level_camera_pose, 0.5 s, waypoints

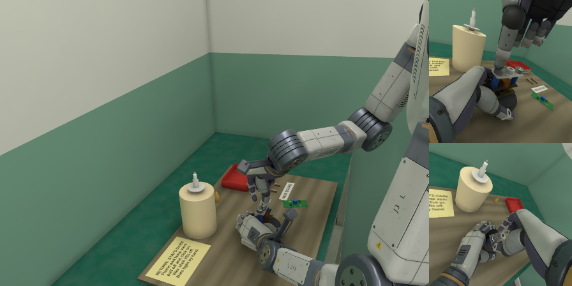R 83 565 817, 0 100 0, -39 0 92, 18, tips 15 23 125, 15 70 126, 6 44 74, -10 40 66, -22 39 60. L 101 661 843, 38 50 78, 82 20 -53, 88, tips 15 7 124, 21 -93 126, 5 -99 125, -13 -102 121, -28 -92 108. Base. Camera 696, -3 43 90, 100 6 0
R521641454500600500461500592018t500500500i500500500m500500500r500500500l500500500 L525665461538550578582520447088t500500500i500500500m500500500r500500500l500500500 B500500500

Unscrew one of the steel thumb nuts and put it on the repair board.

R521646454499600500459500591005t499508500i500489500r500500499l501500499 L525665461538550578582520447084t500497500m500502500r500500501l500498500
